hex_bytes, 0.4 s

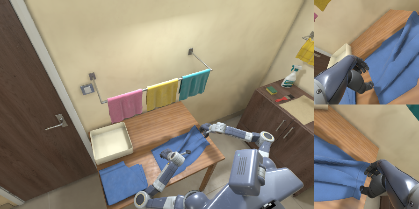R 368 1230 860, 0 100 0, -42 0 91, 37, tips 15 21 124, 21 73 126, 4 72 125, -13 73 122, -28 75 109. L 84 1230 647, 0 100 0, 43 0 -90, 37, tips 15 -21 124, 21 -73 125, 4 -73 126, -12 -73 122, -28 -75 109. Base. Camera 2159, 0 72 70, 100 0 0

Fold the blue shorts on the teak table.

8E189C9CB7DE7FF7AE9E08008008008008008008008008008008008008008008008357D99C381D7F46CA9C5800800800800800800800800800800800800800800800800800800
